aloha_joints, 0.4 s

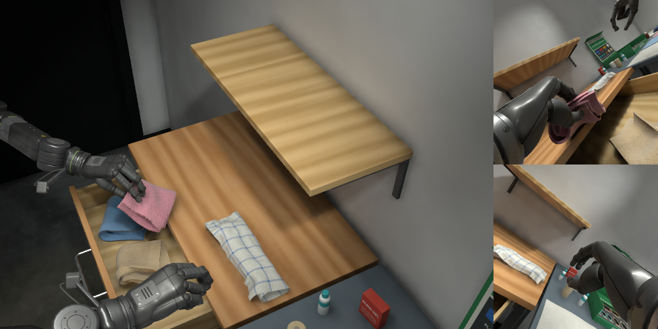R joints 89 97 -86 128 11 -25 80, 509 -374 960, 67 8 -74, 74 8 67, 22, tips 15 28 124, 23 66 125, 6 66 125, -10 40 66, -21 39 60. L joints 53 44 -66 120 -2 -28 60, 507 5 850, 52 -49 -70, -51 48 -71, 8, tips 16 -32 125, 25 -56 127, 5 -55 127, -10 -43 56, -22 -42 51. Torso joints 189. Base. Camera 348 -911 1771, 32 66 -68, 89 -45 -1
[0.920, 0.759, -1.145, 2.103, -0.042, -0.489, 1.046, 0.09, 0.016, -0.032, 0.125, 0.025, -0.056, 0.127, 0.005, -0.055, 0.127, -0.010, -0.043, 0.056, -0.022, -0.042, 0.051, 1.550, 1.689, -1.500, 2.229, 0.199, -0.431, 1.388, 0.23, 0.015, 0.028, 0.124, 0.023, 0.066, 0.125, 0.006, 0.066, 0.125, -0.010, 0.040, 0.066, -0.021, 0.039, 0.060, 0.189, 0.000, 0.000, 0.000]

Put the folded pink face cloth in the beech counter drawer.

[1.036, 0.712, -1.256, 2.044, 0.073, -0.390, 0.986, 0.00, 0.017, -0.053, 0.118, 0.021, -0.042, 0.121, 0.005, -0.043, 0.121, -0.010, -0.044, 0.056, -0.021, -0.041, 0.051, 1.550, 1.689, -1.501, 2.229, 0.198, -0.431, 1.388, 0.23, 0.015, 0.028, 0.124, 0.023, 0.065, 0.125, 0.006, 0.066, 0.125, -0.010, 0.040, 0.066, -0.021, 0.039, 0.059, 0.189, 0.000, 0.000, 0.000]
